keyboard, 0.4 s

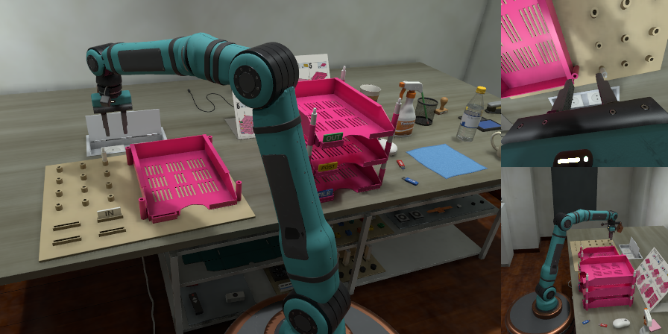R -396 591 1164, 1 100 0, -94 1 -35, 42. Camera 734, 2 52 85, 100 -4 0

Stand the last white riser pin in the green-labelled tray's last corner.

> a35 f36 w8
